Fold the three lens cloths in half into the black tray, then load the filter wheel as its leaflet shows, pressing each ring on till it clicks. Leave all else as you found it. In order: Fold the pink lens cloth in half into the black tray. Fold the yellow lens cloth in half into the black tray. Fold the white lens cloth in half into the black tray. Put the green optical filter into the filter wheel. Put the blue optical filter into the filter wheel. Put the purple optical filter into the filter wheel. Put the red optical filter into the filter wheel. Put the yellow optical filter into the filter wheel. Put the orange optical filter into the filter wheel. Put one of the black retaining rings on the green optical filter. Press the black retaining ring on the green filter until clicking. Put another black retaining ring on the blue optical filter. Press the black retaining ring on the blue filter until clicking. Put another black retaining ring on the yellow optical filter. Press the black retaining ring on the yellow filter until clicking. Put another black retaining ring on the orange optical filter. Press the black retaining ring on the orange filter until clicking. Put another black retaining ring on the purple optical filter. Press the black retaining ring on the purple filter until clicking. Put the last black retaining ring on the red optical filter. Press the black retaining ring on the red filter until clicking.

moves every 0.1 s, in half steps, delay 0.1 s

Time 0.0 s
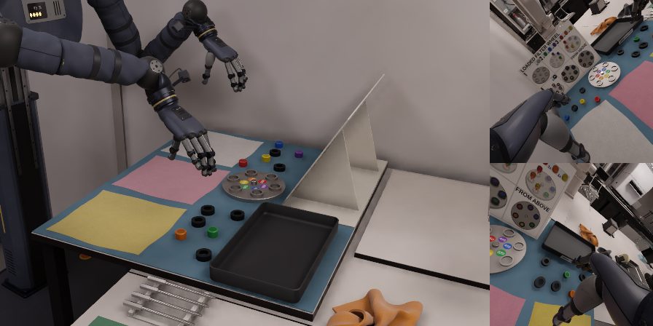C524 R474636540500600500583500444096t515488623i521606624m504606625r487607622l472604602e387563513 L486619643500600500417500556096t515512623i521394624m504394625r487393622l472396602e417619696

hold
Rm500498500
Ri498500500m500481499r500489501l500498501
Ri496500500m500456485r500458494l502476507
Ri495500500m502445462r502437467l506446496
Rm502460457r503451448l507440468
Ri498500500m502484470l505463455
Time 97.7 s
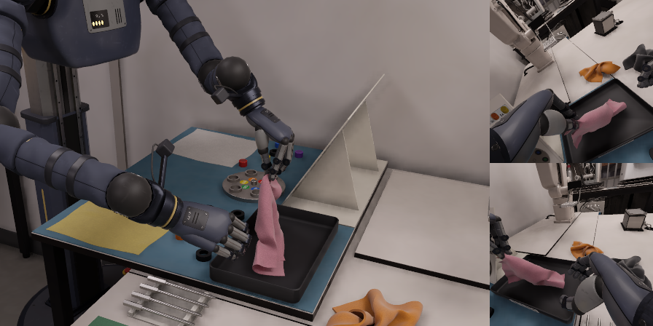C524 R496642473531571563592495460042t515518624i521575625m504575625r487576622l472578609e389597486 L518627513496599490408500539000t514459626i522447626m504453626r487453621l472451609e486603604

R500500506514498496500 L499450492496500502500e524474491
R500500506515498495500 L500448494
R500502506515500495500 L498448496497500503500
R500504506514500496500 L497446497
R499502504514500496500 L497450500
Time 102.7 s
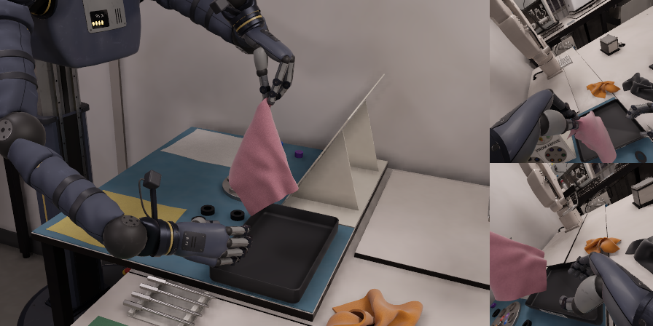C524 R497643480538536585591500459047t515517624i521578625m504578625r487578622l472580609e397603494 L516588515494599484406500534000t514459626i522447626m504453626r487453621l472451609e507575604

R500500506501502498500 L499498504500492500500e507486501
R500498506503502497500 L499498504500490500500e507484501
R499498504 L499496504503490500500e504484498
R499498507504502498500 L498496506503490500500e504486498
R499498507 L498496506500488500500
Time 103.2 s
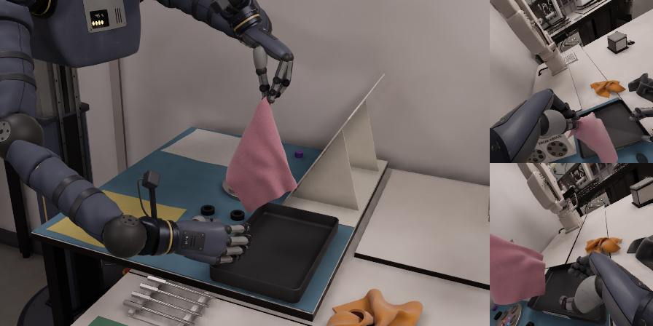C524 R497643482540534585591499458047t515516624i521578625m504578625r487578622l472580609e395605495 L516587516496599485404500526000t514459626i522447626m504453626r487453621l472451609e509571604

R498498509504504498500 L499496507500486500500e506484500
R501496508503504497500 L498496509502486501500
R499498510503504497500 L499496510502484501500e504482495
R499496510505504497500 L498496509502484501500e504480495
R499498510 L498494509503482500500e502480494
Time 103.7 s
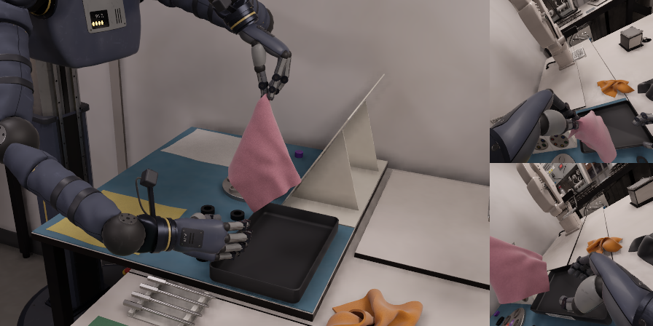C524 R497642484544530585589499454047t515516624i521578625m504578625r487578622l472580609e392607496 L515587518497599485401499513000t514459626i522447626m504453626r487453621l472451609e510566603

R499498513505504497500 L498494509503482500500e502478494
R499498513505504497500 L498494509503480500500e502472491
R499498513505504497500 L498494511500478500500e505470497
R501494511505504497500 L496494510500480500500e504470495
R498496514505506497500 L498494511503480500500e502470494
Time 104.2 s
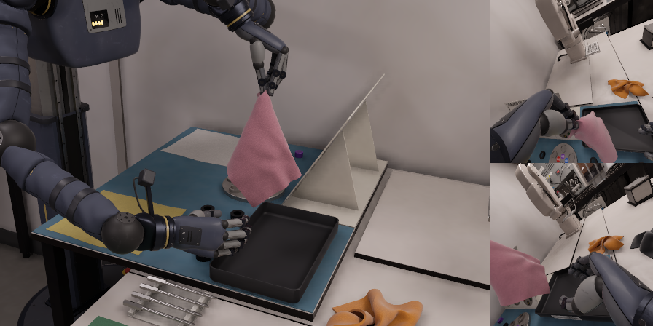C524 R497641487547524585587499451047t515516624i521578625m504578625r487578622l472580609e389610499 L515585521500599485400499494000t514459626i522447626m504453625r487453621l472451609e511559601

R498498514505506497500 L498494511503478500500e499468489
R498498511505504497500 L498494511502476501500e499472492
R499496513505504497500 L496492510502478501500e501458493
R499496513505506497500 L498494511502478501500e501452493
R498496514505506497500 L498492511503478500500e500450494
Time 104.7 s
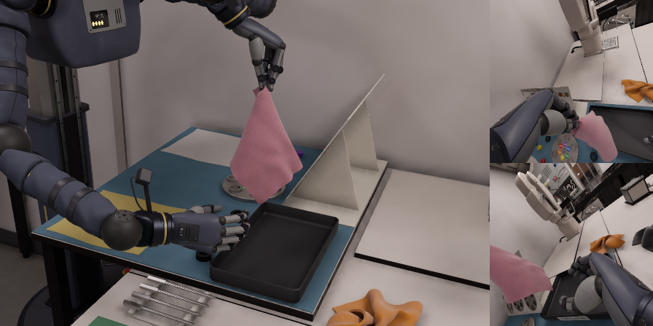C524 R497640490552519583585499447047t515516624i521578625m504578625r487578622l472580609e386612502 L514584524502599487404499474000t514459626i522447626m504453625r487453621l472451609e511549599

R498496514505504497500 L497494513503478500500e498458490
R499496513505504497500e491504508 L498492511502478501500e495458493
R499498513504504495500e491508508 L498494509502478501500e495460493
R499498513505504497500 L498496509502480501500e492464491
R499496513505504497500 L498494509502482501500e492466493
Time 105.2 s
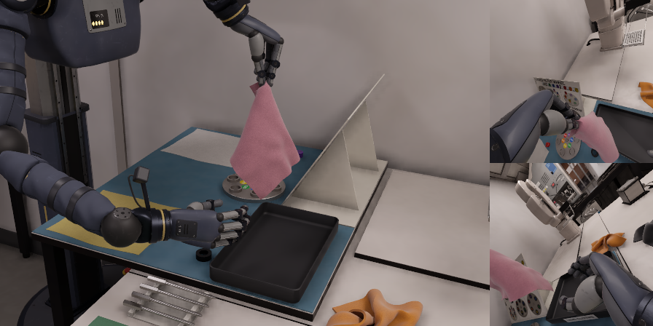C524 R497639494556513582583499444047t515516624i521578625m504578625r487578622l472580609e383614504 L514582527504599490411499455000t514459626i522447626m504453625r487453621l472451609e510539597

R499498510505504497500 L496494510502482501500e492472493
R499498510505504497500 L498494509503482500500e491478492
R499496510503504497500 L499496507503484500500e491476492
R499498510503504497500 L499496507502486501500e494480498
R501498508504504498500 L498496509500486500500e494480498
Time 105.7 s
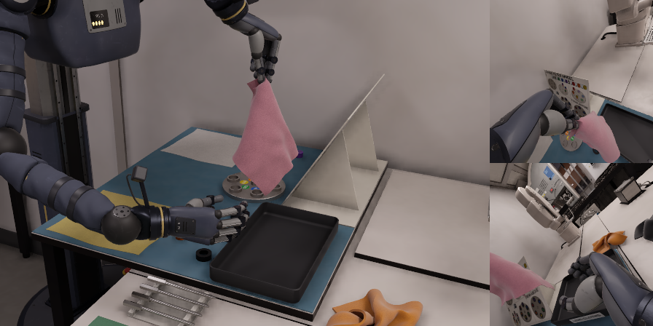C524 R497638496559509580580499441047t515516624i521578625m504578625r487578622l472580609e381616507 L513581529505600492419500442000t514459626i522447626m504454625r487453621l472451609e508532596

R501500508504502498500 L499496507500488500500e494482498
R499498507503502497500 L499496507502488501500
R499498507 L499496504502490501500e494488495
R499498507503502500500 L499498504500490500500
R500498506503502500500 L499498504500492500500e496486499
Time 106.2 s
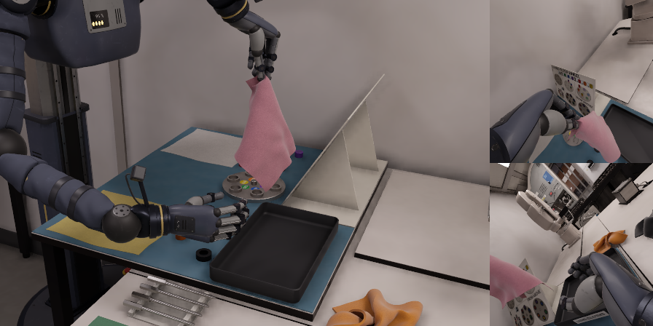C524 R497638498561506579579500439047t515516624i521578625m504578625r487578622l472580609e380618509 L513580531506600493426500433000t514459626i522447626m504454625r487453621l472451609e506529595

R500500506 L499498504500492500500e496488499
R500498506501502498500 L499496504500494500500e495490496
L499498504502494501500e497494497
R499498504501502498500 L499498504502494501500e495494493
L500498503501494498500e495494496
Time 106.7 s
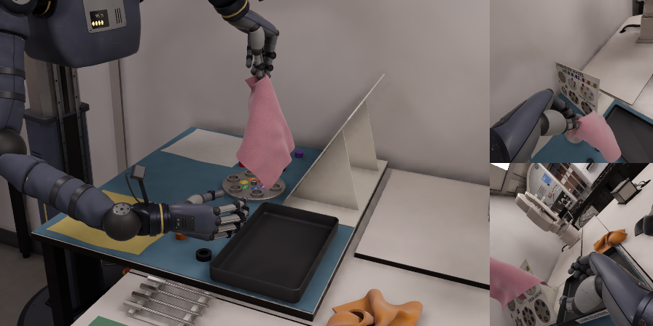C524 R497637499562504578578500438047t515516624i521578625m504578625r487578622l472580609e379618511 L513580532506600494430500429000t514459626i522447626m504454625r487453621l472451609e505526594

R499500502501500498500
hold
hold
hold
hold
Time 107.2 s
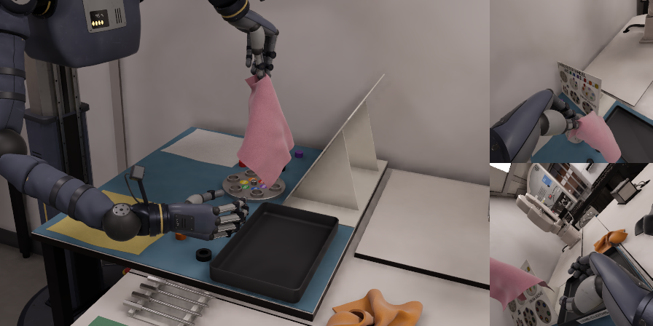C524 R497637499562503578578500438047t515516624i521578625m504578625r487578622l472580609e379619511 L513580532507600494431501428000t514459626i522447626m504454625r487453621l472451609e505526594

hold
hold
hold
hold
hold
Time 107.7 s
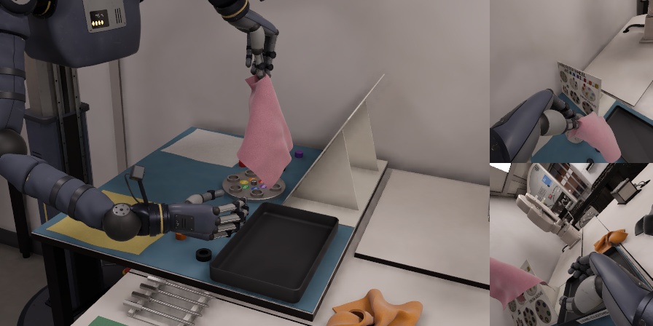C524 R497637499562503578578500438047t515516624i521578625m504578625r487578622l472580609e379619511 L513580532507600494431501428000t514459626i522447626m504454625r487453621l472451609e505526594

hold
hold
hold
hold
hold
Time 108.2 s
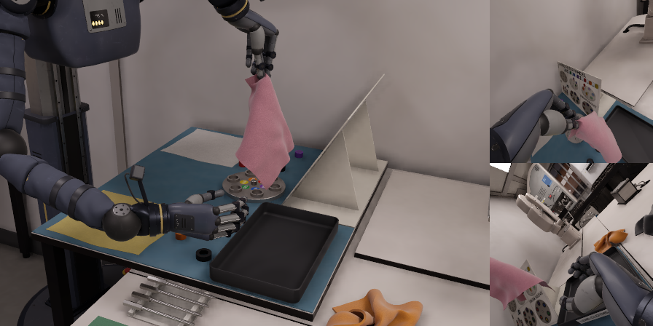C524 R497637499562503578578500438047t515516624i521578625m504578625r487578622l472580609e379619511 L513580532507600494431501428000t514459626i522447626m504454625r487453621l472451609e505526594

hold
hold
hold
hold
hold
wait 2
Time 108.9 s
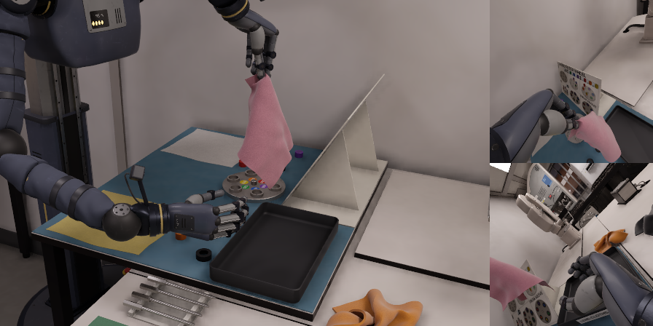C524 R497637499562503578578500438047t515516624i521578625m504578625r487578622l472580609e379619511 L513580532507600494431501428000t514459626i522447626m504454625r487453621l472451609e505526594

hold
hold
hold
hold
hold
hold
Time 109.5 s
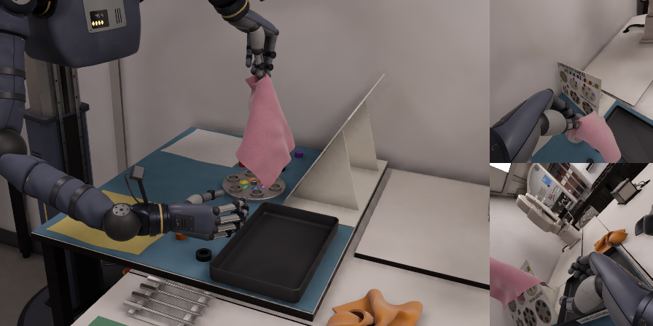C524 R497637499562503578578500438047t515516624i521578625m504578625r487578622l472580609e379619511 L513580532507600494431501428000t514459626i522447626m504454625r487453621l472451609e505526594

hold
hold
hold
hold
hold
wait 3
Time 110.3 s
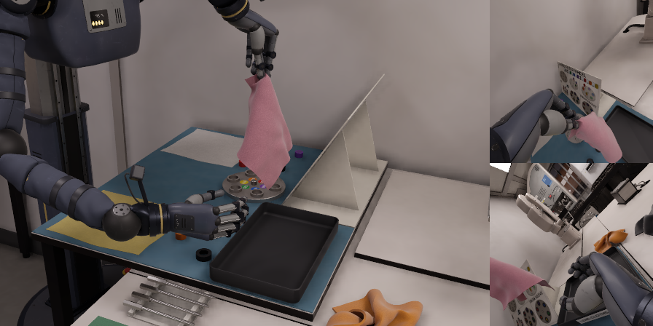C524 R497637499562503578578500438047t515516624i521578625m504578625r487578622l472580609e379619511 L513580532507600494431501428000t514459626i522447626m504454625r487453621l472451609e505526594

hold
hold
hold
hold
R505500504
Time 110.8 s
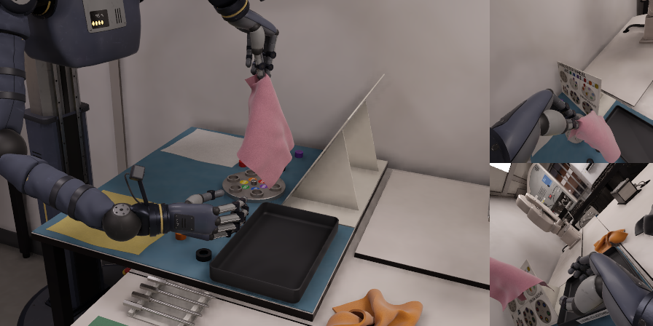C524 R497637499562503578578500438047t515516624i521578625m504578625r487578622l472580609e379619511 L513580532507600494431501428000t514459626i522447626m504454625r487453621l472451609e505526594

R508502507500502500500
R509502511
R509500511503502500500
R512500513
R515502516501502498500
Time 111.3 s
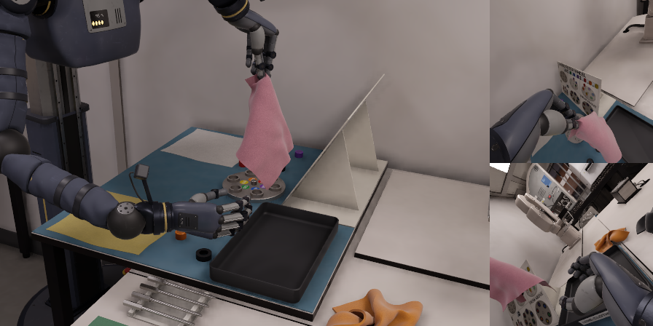C524 R499638502563502577577500437047t515516624i521578625m504578625r487578622l472580609e381619513 L513580532507600494431501428000t514459626i522447626m504454625r487453621l472451609e505526594

R520502517
R521502521501504498500
R524502524501504498500
R524502527501504498500
R524500527
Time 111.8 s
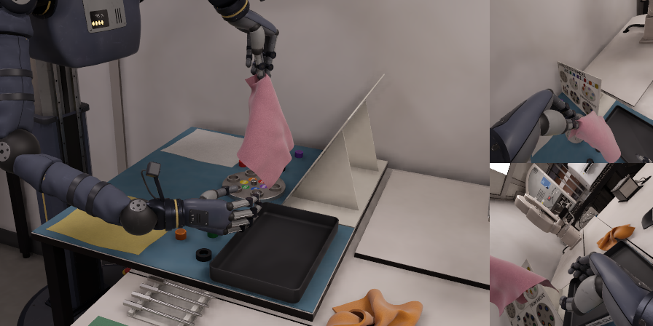C524 R505638507566501576576500434047t515516624i521578625m504578625r487578622l472580609e385621518 L513580532507600494431501428000t514459626i522447626m504454625r487453621l472451609e505526594

R526500528501502498500
R526500528
R526500528500502500500
R523500525
R520500526e513500503
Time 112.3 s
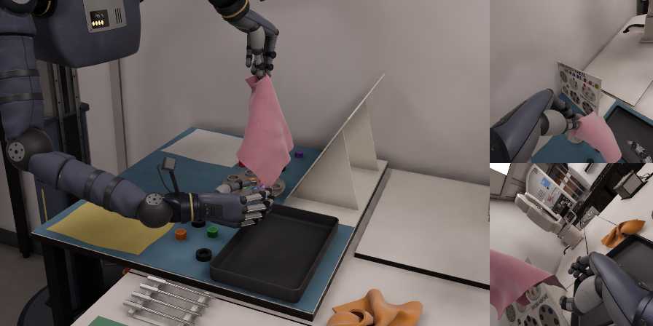C524 R513638515567500575575500433047t515516624i521578625m504578625r487578622l472580609e390622523 L513580532507600494431501428000t514459626i522447626m504454625r487453621l472451609e505526594

R517500520e511500502
R515500516
R514500515
R509500514
R508500509
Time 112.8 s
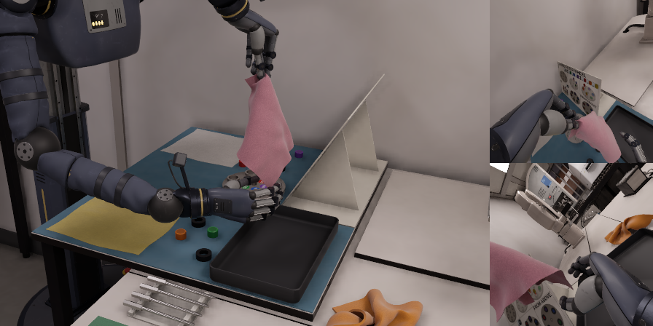C524 R516639519567500575575500433047t515516624i521578625m504578625r487578622l472580609e393622524 L513580532507600494431501428000t514459626i522447626m504454625r487453621l472451609e505526594

R506498508
R505498504
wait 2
R499500502
Rt500505500i500496500m500496500r500496500l500494500
R500498500t500506500r500495500
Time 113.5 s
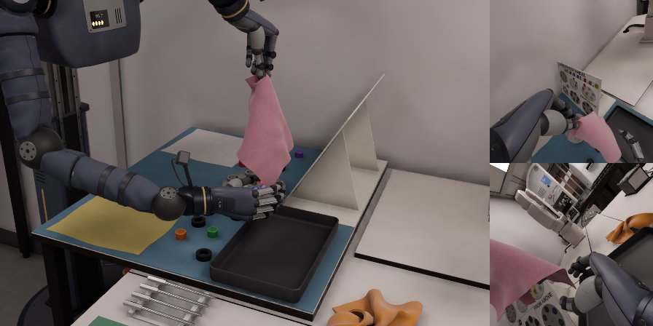C524 R517638520567500574574500433046t515517624i521578625m504578625r487578622l472580609e394622525 L513580532507600494431501428000t514459626i522447626m504454625r487453621l472451609e505526594

R500494500i500496500m500496500r500495500l500494500
Rt500505500i500496500m500496500r500495500l500494500
Rt500504500i500496500m500496500r500495500l500494500
R500500500t500504500i500496500m500496500r500495500l500494500
Rt500505500i500496500m500496500r500495500l501495500
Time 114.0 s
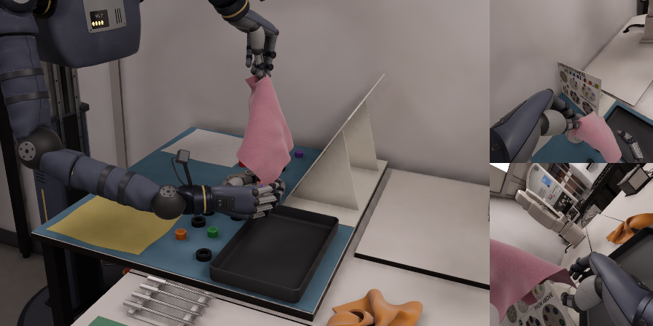C524 R517638520567500575575500433030t515525625i521570625m504570625r487569622l472568609e393622524 L513580532507600494431501428000t514459626i522447626m504454625r487453621l472451609e505526594

Rt500505500i500496500m500496500r500495500l501495500
Rt500505500i500496500m500496500r500495500l500495500
Rt500505500i500496500m500496500r500495500l500496500
Rt500505500i500496500m500496500r500495500l500496500
Rt500505500i500496500m500496500r500495500l500496500
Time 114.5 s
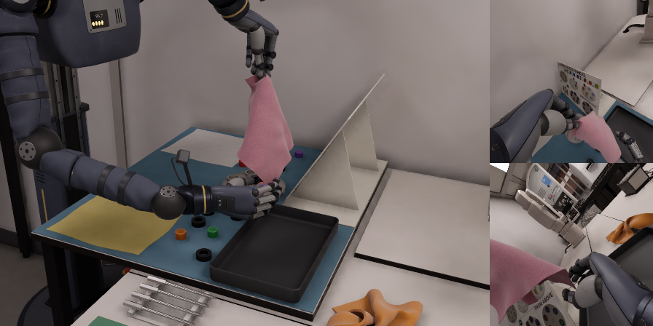C524 R517638520567500574574500433018t515532625i521564625m504565625r487562622l472561609e393622524 L513580532507600494431501428000t514459626i522447626m504454625r487453621l472451609e505526594

Rt500505500i500496500m500496500r500494500l500496500
Rt500505500i500496500m500496500r500494500l500496500
Rt500505500i500495500m500496500r500494500l500496500
Rt500505500i500495500m500495500l500496500
Rt500505500i500495500m500495500r500497500l500497500
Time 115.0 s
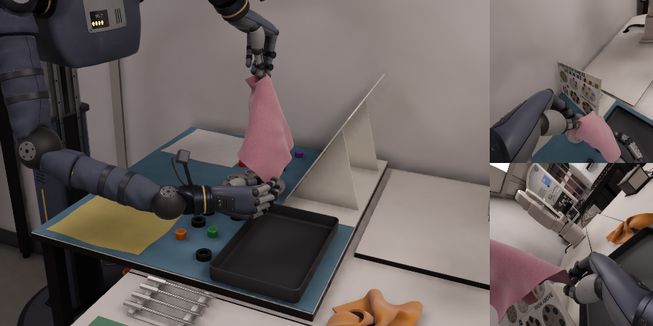C524 R517638520567500574574500433004t515539625i521558625m504558625r487553622l472555609e393622524 L513580532507600494431501428000t514459626i522447626m504454625r487453621l472451609e505526594

Rt500506500i500495500m500495500r500495500l500495500
Ri500495500m500495500
Rt500506499i500493499m500495500
Ri500492498m500495500
Ri500492498m500494500
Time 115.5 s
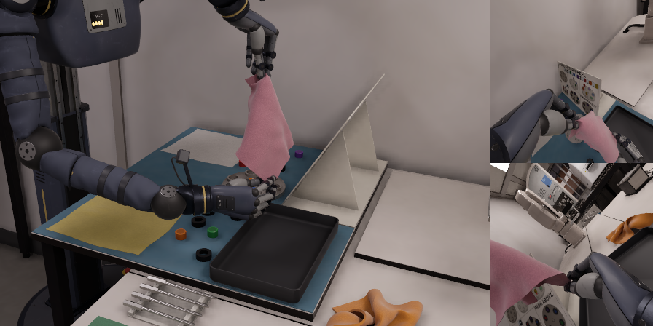C524 R517638520567500574574500433000t515541626i522554627m504552626r487547622l472549609e393622524 L513580532507600494431501428000t514459626i522447626m504454625r487453621l472451609e505526594

Rt500511497i499494498m500498499
Rt501515495i498491497m500498498
Rt501518494i498491496m500497497
Ri499491497
hold
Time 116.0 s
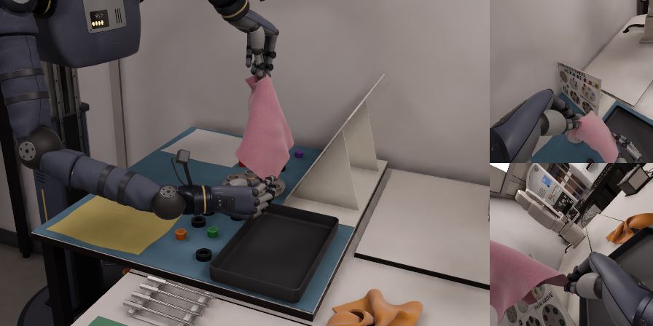C524 R517638520567500574574500433000t515543626i521553626m504550626r487547622l472549609e393622524 L513580532507600494431501428000t514459626i522447626m504454625r487453621l472451609e505526594

hold
hold
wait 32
Re504504514
Re507506522
R499498502 L500500503
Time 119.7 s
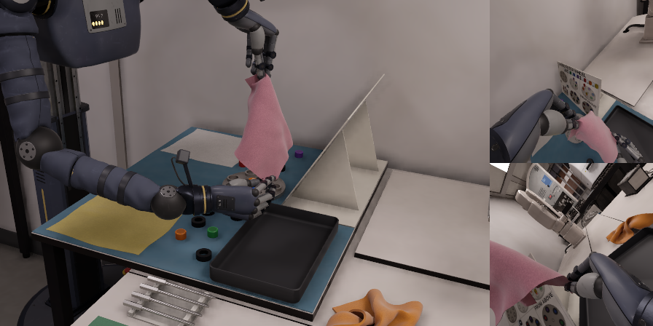C524 R517638520567500575575500433000t514543625i521553626m504550625r487547622l472549609e394623527 L513580532507600494431501428000t514459626i522447626m504454625r487453621l472451609e505526594

R498496499499500502500 L500502506497502500500e503488508
R498496496496498502500 L501502508497504500500e504482511
R497494495495498503500 L502500510500506500500e502480513
R497494495 L502502510500506500500e504486511
R497494495496500502500 L502502510498506499500e504484514
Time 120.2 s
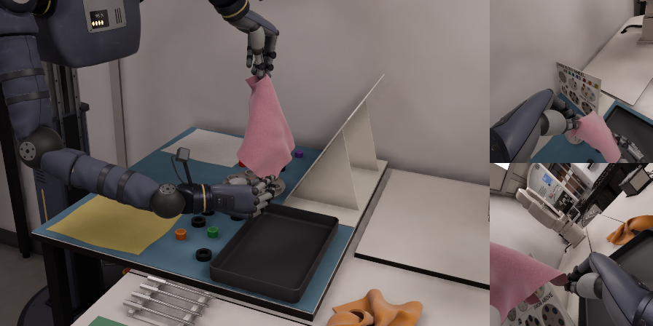C524 R516637519566503575575499434000t514543625i521553626m504550625r487547622l472549609e393622524 L513580533507600493428500430000t514459626i522447626m504454625r487453621l472451609e506522597

R497494495495500503500 L502504510498506499500e504486514
R495492496495498503500 L504504511498506499500e504486514
R495490496495498503500 L502502513498508499500e505486515
R497492495495500503500 L502504513499508502500e508492518
R495492493493500505500 L504504514499508502500
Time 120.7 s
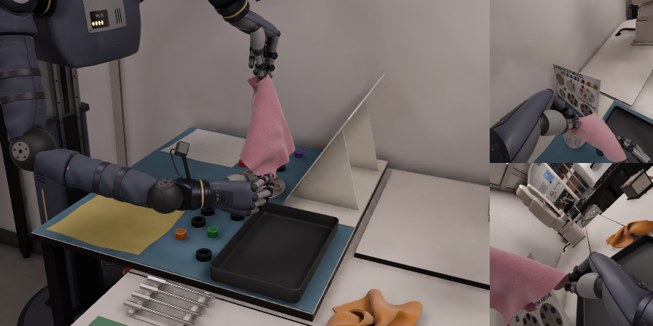C524 R515635518565508575576498435000t514543625i521553626m504550625r487547622l472549609e390621520 L514581536507599491424500435000t514459626i522447626m504454625r487453621l472451609e507519601

R495490493493498505500 L504504514498508499500
R495488493492498503500 L504504514497510497500
R494488492492498503500 L504506514497510497500
R494486492490498505500 L504506517498512499500
R495486490492498506500 L504506517497512500500
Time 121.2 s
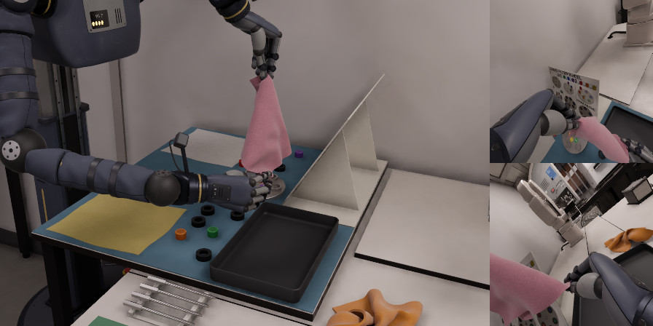C524 R514633516564516575577497436000t514543625i521553626m504550625r487547622l472549609e388618512 L515583540507599489419499442000t514459626i522447626m504454625r487453621l472451609e510519607

R495484490492498506500 L505508518497512500500
R495484490489498506500 L505510518497514497500
R495482490488496505500 L505510518497514497500
R494480492489496506500 L504508517496514499500
R494478492488498508500 L504510517496516499500
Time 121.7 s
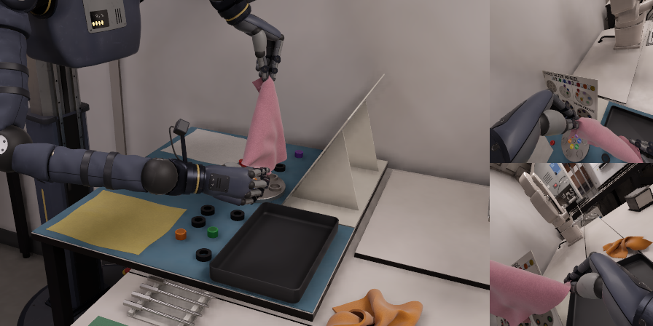C524 R513629514561526575578495438000t514543625i521553626m504550625r487547622l472549609e385612501 L516585544507599485412499452000t514459626i522447626m504453625r487453621l472451609e514519614

R494478489488498508500 L505512518497516497500
R494478489486496507500 L505512518497516497500
R494476489486496507500 L502512515496518499500
R494474492485496508500 L502514515496518499500
R494474492486496509500 L504514514496518499500
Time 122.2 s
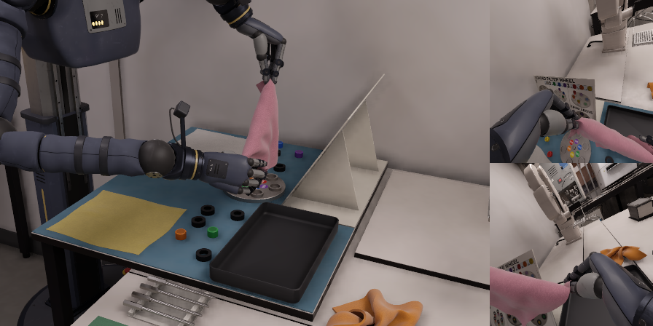C524 R511623511557539572580493441000t514544625i522553626m504550625r487547622l472549609e384603490 L517588548506598480406499467000t514459626i522447626m504453625r487453621l472451609e517520623

R497472492486498509500 L504514511496520499500
R497472492485498508500 L502516510497520497500
R497472492485496508500 L502516507495520496500
R495470493485496508500 L502516504494520498500
R497468495482498508500 L502516504493518499500
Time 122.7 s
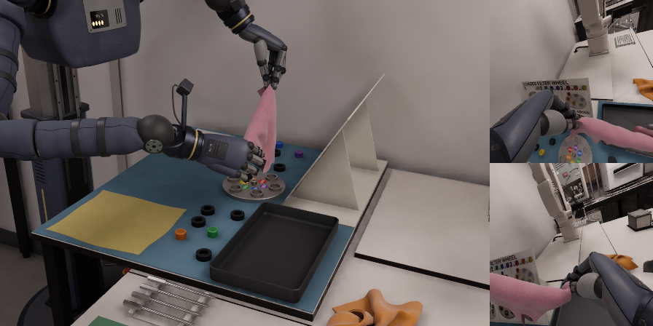C524 R510617508551553567582492444000t514544625i522553626m504550625r487547622l472549609e385598486 L518592551504597476401500485000t514459626i522447626m504453626r487453621l472451609e519523631

R497470495481500507500 L502518504489518501500
R498468496481500507500e508480485 L500518503485518502500
R498468496481500507500 L502518501483516504500
R500468494479500506500 L502518501486516504500
R498468496479500506500 L502520501486516504500
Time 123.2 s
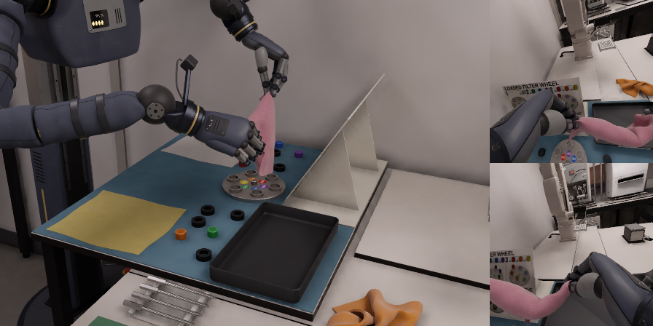C524 R509609506547568557583487446000t514544625i522553626m504550625r487547622l472549609e387594483 L518597551498593464400498501000t514459626i522447626m504453626r487453621l472451609e521528641

R498466496481500507500 L503520500485516502500
R500468497481500507500 L501520498485516502500
R500468497481498507500 L501520498487516502500
R500468497482498505500 L501520498487514502500
R501470496483500504500 L501518496487514502500
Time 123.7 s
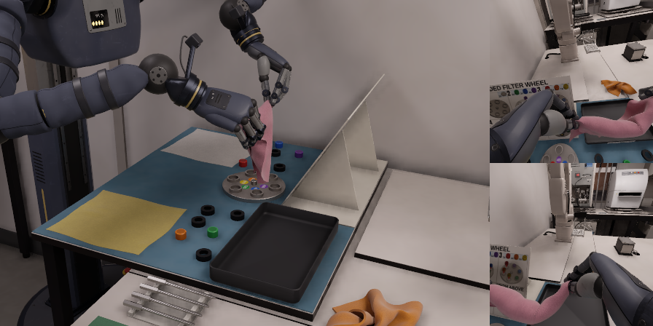C524 R508600505543580542584482449000t514544625i522553626m504550625r487547622l472549609e391588480 L518603550489588453402496517000t514459626i522447626m504453626r487453621l472451609e522535650

R501472498485500505500 L501518496487514502500
R501470498485500505500 L501518496487512502500
R501470498485500505500 L501518496489512504500
R500474497485500505500 L500518494490512502500
R501474496486500504500 L501516493490510502500
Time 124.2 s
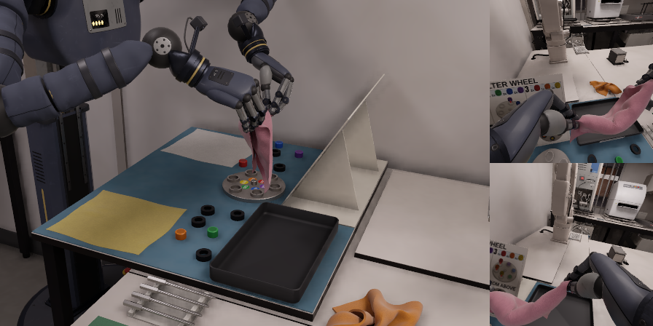C524 R509593504539586531585479452000t514544625i522553626m504550625r487547622l472549609e396584478 L518607548481583447404496528000t514459626i522447626m504453626r487453621l472451609e522542655

R503476497488500505500 L501514493490510502500
R503478500488500505500 L500514494490510502500e499514510
R503478503489500504500 L500514497490510502500e499512507
R502478504489500504500 L503514500492508501500
R502480507490500502500 L503514503493506502500
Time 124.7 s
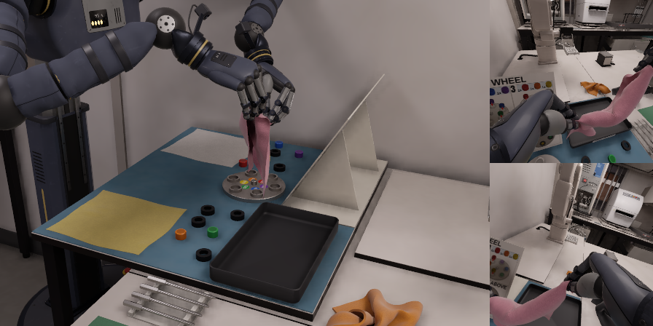C524 R509588502536591522586477454000t514544625i522553626m504550625r487547622l472549609e400580477 L518611545475578443407498538000t514459626i522447626m504453626r487453621l472451609e522546657

R506480508490498502500 L503510505493506502500
R506482508492498503500 L505510504493506502500
R505482510492500503500 L506510505493506502500
R507482514492500503500 L503510505493506502500
R507484514492500503500 L505510507493504502500
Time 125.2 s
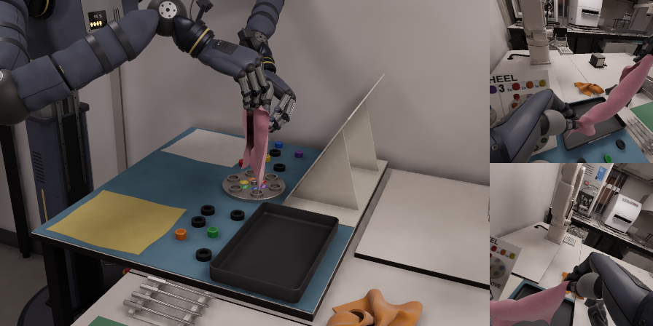C524 R509583501534593514587475456000t514544625i522553626m504550625r487547622l472549609e403576477 L517614543470574440410499544000t514459626i522447626m504453626r487453621l472451609e521549658

R508484512493500502500 L506508508494504500500
R506486511493500502500 L506508508496504502500
R505486512493500502500 L506508508495504503500
R505486512493500502500 L505508507493504502500
R506488511493500502500 L506506508
